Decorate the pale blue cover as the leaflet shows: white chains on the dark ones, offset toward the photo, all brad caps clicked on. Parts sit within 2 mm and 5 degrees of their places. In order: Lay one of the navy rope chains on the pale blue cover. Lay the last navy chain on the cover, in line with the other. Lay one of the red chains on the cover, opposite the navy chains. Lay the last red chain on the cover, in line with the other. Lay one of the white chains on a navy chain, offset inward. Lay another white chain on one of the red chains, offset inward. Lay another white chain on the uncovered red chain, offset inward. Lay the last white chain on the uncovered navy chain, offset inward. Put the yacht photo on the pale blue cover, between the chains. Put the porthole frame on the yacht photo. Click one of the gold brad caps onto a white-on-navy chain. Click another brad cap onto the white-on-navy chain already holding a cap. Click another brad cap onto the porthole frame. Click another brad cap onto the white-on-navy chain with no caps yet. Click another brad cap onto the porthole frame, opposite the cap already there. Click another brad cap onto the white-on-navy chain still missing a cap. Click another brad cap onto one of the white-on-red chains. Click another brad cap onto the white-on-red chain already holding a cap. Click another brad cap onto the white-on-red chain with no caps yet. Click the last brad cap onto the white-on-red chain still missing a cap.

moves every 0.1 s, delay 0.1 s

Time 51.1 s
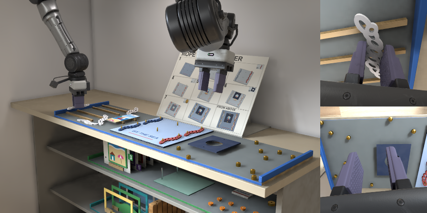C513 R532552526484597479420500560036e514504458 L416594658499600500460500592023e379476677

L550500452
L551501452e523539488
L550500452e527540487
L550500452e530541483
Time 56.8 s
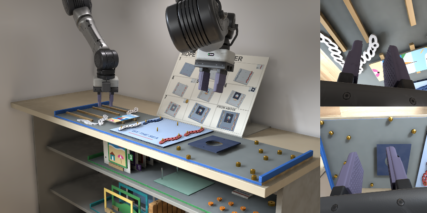C513 R532552526484597479420500560036e514504458 L444588642493599509598505517033e411487687

L500510496499499501500
L501516494499499502500
L501518494500500502500
L500518496500500502500
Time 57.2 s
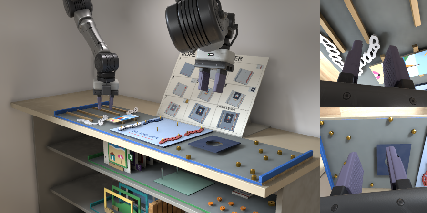C513 R532552526484597479420500560036e514505458 L444592641492599508598507517033e413490686

L500516499
L501512500500500500500
L500507500
L499503500
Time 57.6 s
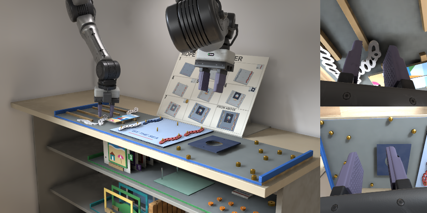C513 R532552526484597479420500560036e514505458 L444599640490599508598508517033e416494683

L500501501
hold
L501500500500500500467
L500500500
hold
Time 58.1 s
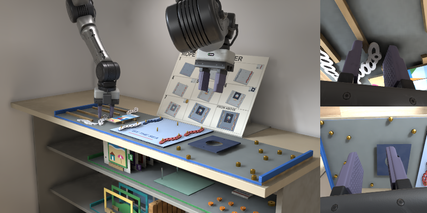C513 R532552526484597479420500560036e514504458 L444600640490599508598508517033e416495683

hold
hold
hold
hold
hold
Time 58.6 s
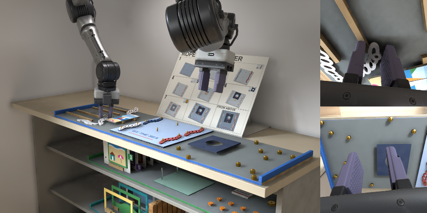C513 R532552526484597479420500560036e514504458 L444600640490599508598508517021e416495683

hold
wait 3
L500494500
L502487498
L510484491500503500500
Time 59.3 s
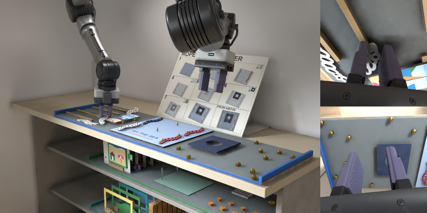C513 R532552526484597479420500560036e514505458 L444598640490599508598508517020e415494683

L521485482499507499500
L535491469499511499500e532513495
L544497460498514498500e546521489
L550500455498516498500
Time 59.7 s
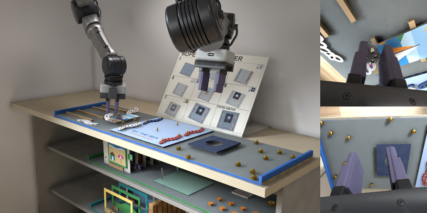C513 R532552526484597479420500560036e514504458 L456593629493599508600507503020e426498682

L550500455498516499500
L549500456498516499500
L550500455498516499500
L550500455497515498500
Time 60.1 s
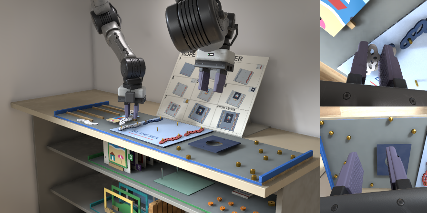C513 R532552526484597479420500560036e514505458 L474593612496600506598505483019e442505675

L550499455497515499500e552510468
L549500456497516499500e552506465
L550500455498516499500e550504462
L548500456498515499500
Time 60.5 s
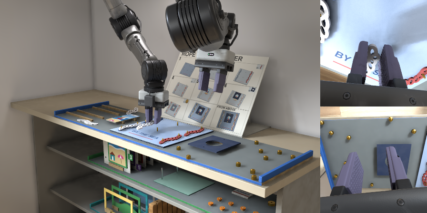C513 R532552526484597479420500560036e514504458 L494593594498600503592503461019e463510661

L545500459498514499500
L533503470498511499500
L520505481498507500500
L508505492499503500500
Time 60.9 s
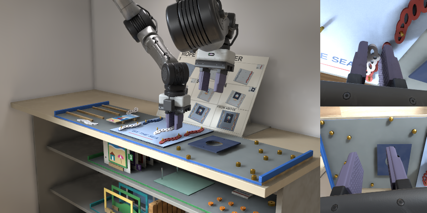C513 R532552526484597479420500560036e514504458 L510594579500600501584501445019e479511645

hold
hold
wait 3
L501500499
L501501498500499500500
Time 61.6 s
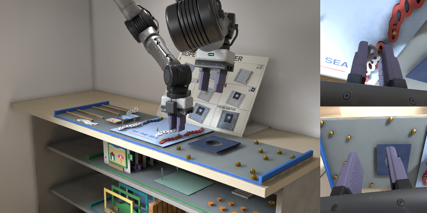C513 R532552526484597479420500560036e514504458 L512595577499600500583501444019e480511643

L502502496
L502502495500498500500
L502502495499498501500
L502502496499498501500
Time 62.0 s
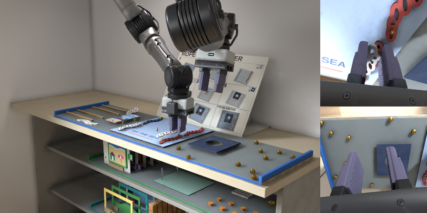C513 R532552526484597479420500560036e514504458 L512596576499600500584501446019e481512641

L501503498
L501504498
L500505499
L500505500
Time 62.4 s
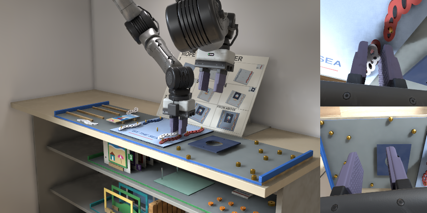C513 R532552526484597479420500560036e514504458 L513597575498600499585501447019e481512639

L500505500
L500504500
L500503500
hold
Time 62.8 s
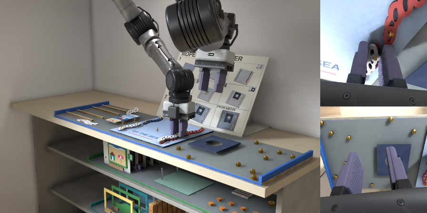C513 R532552526484597479420500560036e514504458 L513599575499600499585501447019e480513638

hold
L500500500500500500510
hold
hold
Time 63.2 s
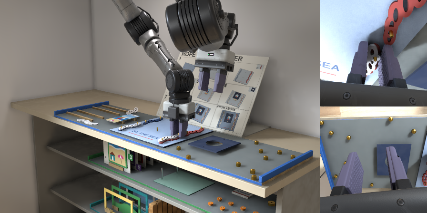C513 R532552526484597479420500560036e514504458 L513599575499600499585501447019e480513638

hold
hold
hold
hold
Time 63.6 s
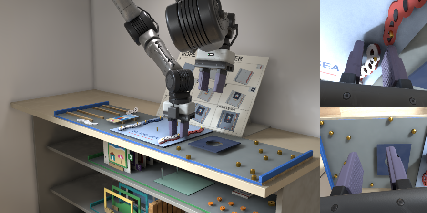C513 R532552526484597479420500560036e514504458 L513599575499600499585501447029e480513638

hold
L499494500
L497488502500498500504
L487485508500493500500
L473487517500488500500
L457491525500481500500
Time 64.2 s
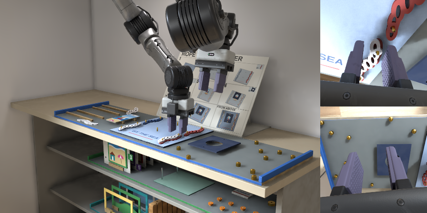C513 R532552526484597479420500560036e514504458 L511595576499600499587501450030e479512642

L448496531501476500500e453504537
L443499533501474500500e445503536
L442499534500473500500e440501534
L441499534500473500500e436497531
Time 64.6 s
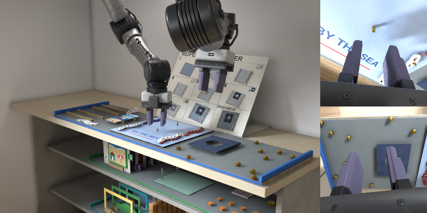C513 R532552526484597479420500560036e514504458 L492592588499600500598500479033e461514656

L442499534500473500500
L443499533500474500500
L443499533500474500500
L443498533500474500500
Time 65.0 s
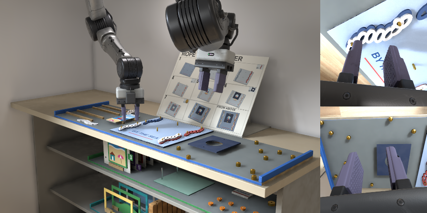C513 R532552526484597479420500560036e514504458 L468592602500600499599500517033e435511668

L443498534501474500500
L443498534501474500500e441471512
L443499533500474500500e446468510
L444499533500474500500e449466507
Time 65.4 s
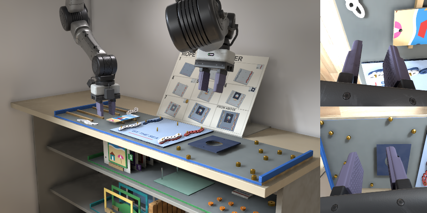C513 R532552526484597479420500560036e514504458 L445591616500600500585500552033e408501675

L448498530500476500500e455466504
L462498522500482500500
L477499514500489500500
L491500506500495500500
